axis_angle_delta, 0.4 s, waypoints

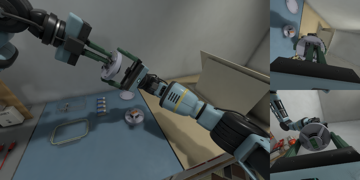R 542 75 318, -33 72 61, 25 -55 79, 99. L 548 93 346, 40 -70 -59, 21 -56 80, 12. Base. Camera 212 0 472, 79 0 -61, 0 -100 0

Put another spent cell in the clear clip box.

right position: 0.1 0.0 0.0; rotation: -0.09 0.72 -0.69 0.3; gripper: 8.9
left position: -0.3 0.1 0.2; rotation: 0.20 -0.60 0.77 3.3; gripper: 0.9
base: 0.0 0.0 0.0
